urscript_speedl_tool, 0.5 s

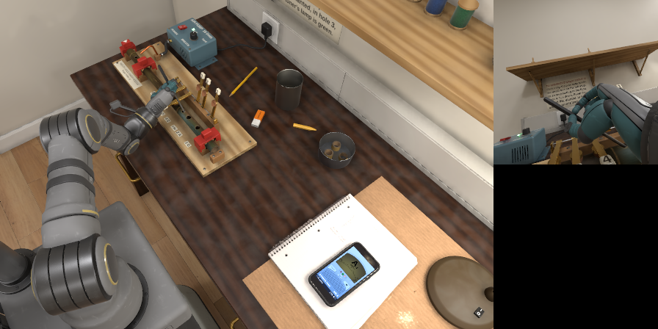R -220 777 804, 16 18 97, 82 -57 -3, 0, tips 15 30 91, 16 44 92, 6 37 53. Base. Camera 884, 0 83 56, 100 0 0

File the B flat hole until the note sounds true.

speedl(in_tool([0.002, 0.001, -0.001, 0.00, 0.00, 0.00]), a=5)
rq_move(255)
set_thumb([0.000, 0.000, 0.000])
set_index([0.000, 0.000, 0.000])
set_middle([0.000, 0.000, 0.000])
set_base([0.000, 0.000, 0.000])
